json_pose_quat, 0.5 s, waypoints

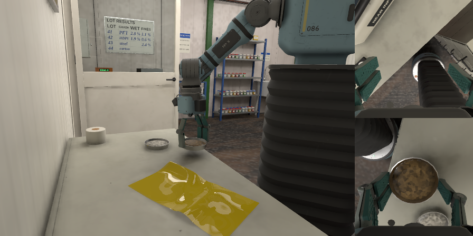R 279 -363 45, 4 8 -100, 91 -42 0, 87. L 551 211 200, 0 0 -100, 0 -100 0, 120. Camera 931 -146 275, -90 -38 -22, -39 92 2
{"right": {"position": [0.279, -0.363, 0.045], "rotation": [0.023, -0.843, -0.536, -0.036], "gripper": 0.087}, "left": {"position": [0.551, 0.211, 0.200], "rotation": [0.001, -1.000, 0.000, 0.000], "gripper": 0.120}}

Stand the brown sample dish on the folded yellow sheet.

{"right": {"position": [0.447, -0.278, 0.049], "rotation": [0.022, -0.843, -0.536, -0.036], "gripper": 0.080}, "left": {"position": [0.552, 0.212, 0.199], "rotation": [0.000, -1.000, 0.000, 0.000]}}
